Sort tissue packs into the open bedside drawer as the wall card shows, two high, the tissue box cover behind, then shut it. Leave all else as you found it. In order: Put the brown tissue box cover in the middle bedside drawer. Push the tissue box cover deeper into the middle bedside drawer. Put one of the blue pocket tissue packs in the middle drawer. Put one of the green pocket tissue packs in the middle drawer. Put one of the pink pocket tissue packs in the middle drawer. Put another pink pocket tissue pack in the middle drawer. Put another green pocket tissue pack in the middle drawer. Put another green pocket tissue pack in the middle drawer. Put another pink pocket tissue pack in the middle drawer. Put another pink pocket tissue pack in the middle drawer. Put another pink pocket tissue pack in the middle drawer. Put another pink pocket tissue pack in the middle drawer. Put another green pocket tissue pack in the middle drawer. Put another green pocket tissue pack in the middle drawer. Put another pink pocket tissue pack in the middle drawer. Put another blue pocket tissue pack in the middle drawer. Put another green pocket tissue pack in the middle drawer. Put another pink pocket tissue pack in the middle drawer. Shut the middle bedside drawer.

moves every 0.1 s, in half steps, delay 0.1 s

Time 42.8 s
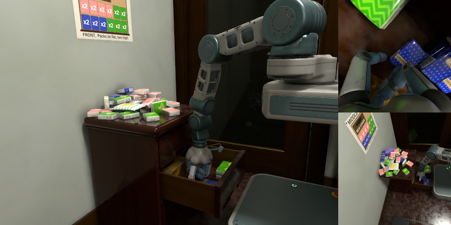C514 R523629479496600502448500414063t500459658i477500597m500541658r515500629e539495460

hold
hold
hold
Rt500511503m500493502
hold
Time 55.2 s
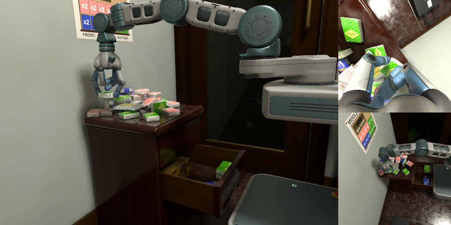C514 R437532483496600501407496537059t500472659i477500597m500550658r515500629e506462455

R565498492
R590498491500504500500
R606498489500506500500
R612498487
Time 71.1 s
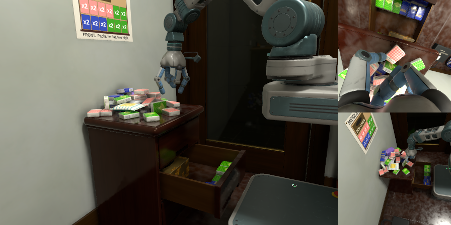C514 R499534494491599505413495451063t500459657i477500597m500541657r515500629e546435443

R492580503510500497500e477538505
R494568503e481538510
R495550505504502500500
R498536504
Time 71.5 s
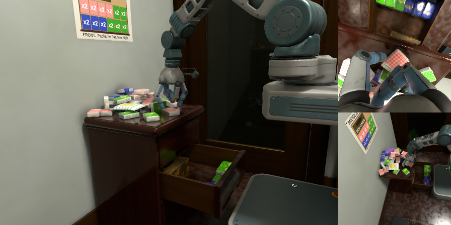C514 R497550495493599511413499450063t500459657i477500597m500541657r515500629e541443445

R500518502502500500500
hold
hold
Rt500511500m500492501
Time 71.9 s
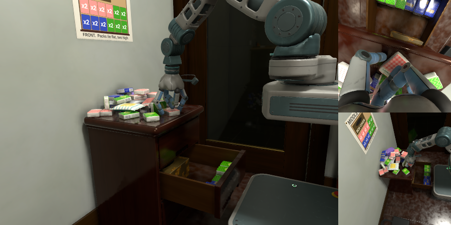C514 R497555495493599512413500451063t500459657i477500597m500541657r515500629e540445446

Rt500515500
Rt500513500m500492501
Rm500490500
hold
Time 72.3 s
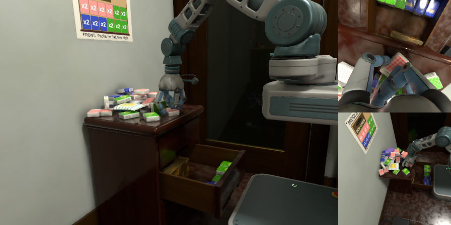C514 R497555495493599512413500451043t500472658i477500597m500534658r515500629e540445446

hold
hold
hold
hold
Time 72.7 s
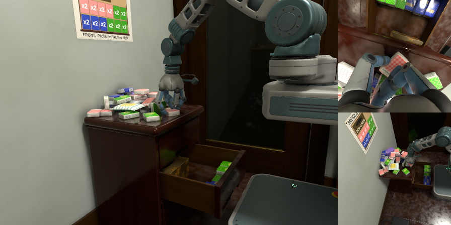C514 R497555495493599512413500451038t500472658i477500597m500529658r515500629e540445446

R500484500
R502466498
R509442495
R515430492
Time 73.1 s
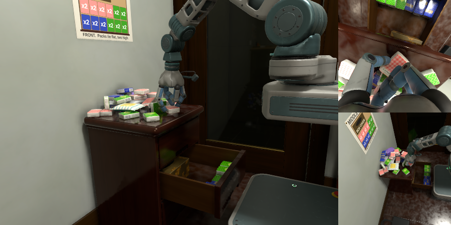C514 R497550495493599512413500451038t500472658i477500597m500529658r515500629e541443445

R517438490
R517458490
R511478495
hold
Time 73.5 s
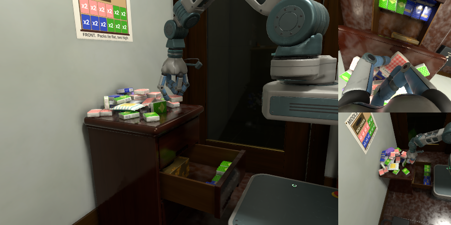C514 R501538493493599513413500451038t500472658i477500597m500529658r515500629e546436440

hold
hold
hold
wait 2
R510500487500498500500
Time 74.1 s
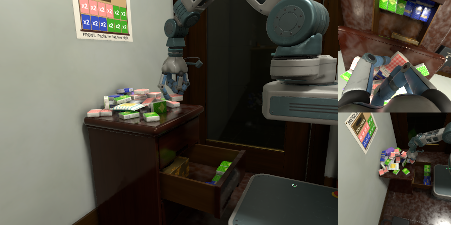C514 R501538493493599512413500451038t500472658i477500597m500529658r515500629e547436439

R523502473500494500500
R542506451500488500500
R557514432500484500500e547484457
R564528423498482498500
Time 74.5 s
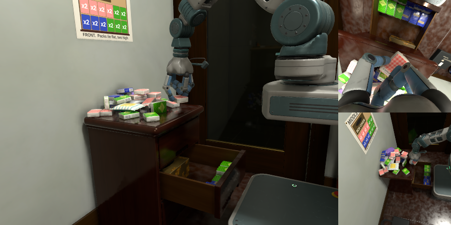C514 R507539486492599512416500446038t500472658i477500597m500529658r515500629e550433436

R561546425498478498500
R550568434498476498500
R539584442498476500500
R525596459500478500500
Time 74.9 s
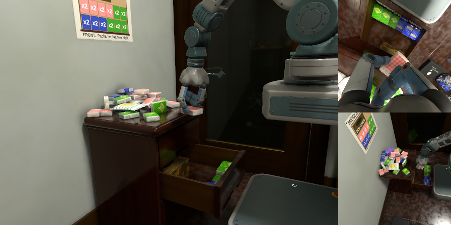C514 R519551470491599509426500433038t500472658i477500597m500529658r515500629e558432429

R515604474500480498500e470554529
R504608484500482498500e459570537
R497610492500482500500e457574541
R493610495500482500500e457580539
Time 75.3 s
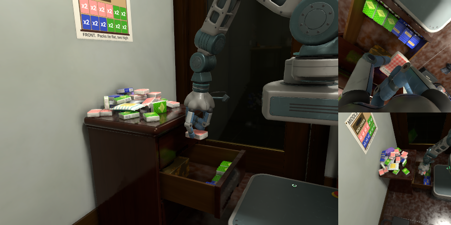C514 R521573465491599508437500423038t500472658i477500597m500529658r515500629e552442435

R492610497500484500500e461588536
R490608499500486500500
R490606501500488502500
R490602503500492502500
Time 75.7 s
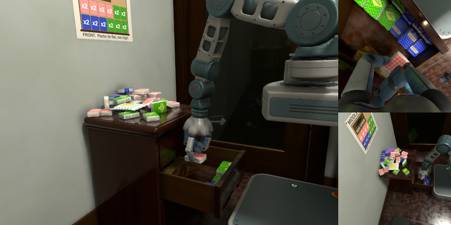C514 R520596464491599506446500416038t500472658i477500597m500529658r515500629e543461443

R487594507
R487588507502498500500
R489582507
R494572503
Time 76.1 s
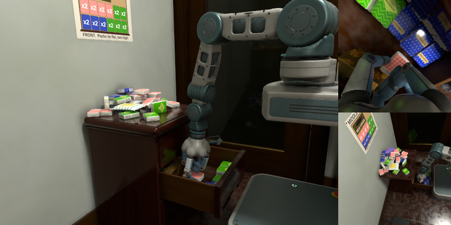C514 R517616465491599505449500414038t500472658i477500597m500529658r515500629e537479449

R498558502
R502542498
R506530497
Re515518492
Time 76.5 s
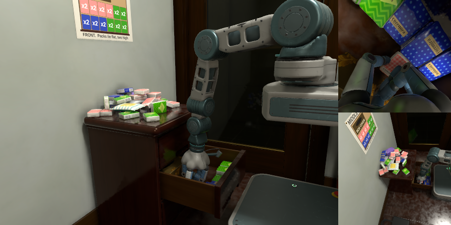C514 R517628465490599506449500414038t500472658i477500597m500529658r515500629e534492451

R502504498
hold
hold
hold
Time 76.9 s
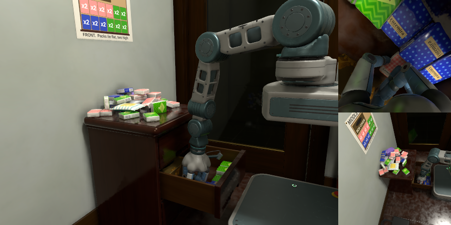C514 R518629465490599506449500414037t500472658i477500597m500529658r515500629e535494450

Rt500487500m500507499
hold
Rm500508499
Rm500508500
hold
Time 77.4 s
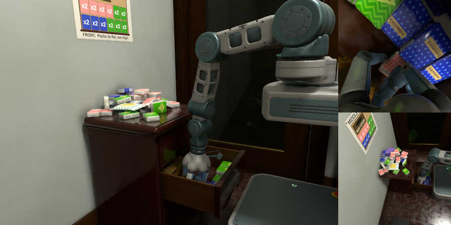C514 R518629465490599506449500414055t500460658i477500597m500535658r515500629e535494450

hold
Rm500503500
Rm500504500
R500500500m500505500
Rm500506499
Rm500506499
